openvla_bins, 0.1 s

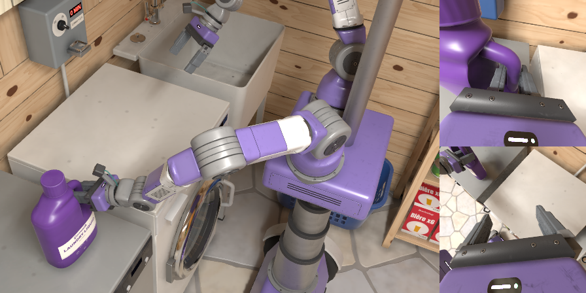R -111 -258 1494, -62 73 29, -47 -64 61, 94. L -387 120 1344, -91 1 42, 33 -58 74, 30. Camera 1206, 7 -72 -69

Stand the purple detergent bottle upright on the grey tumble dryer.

128 128 128 128 128 128 255 128 130 130 128 128 128 0
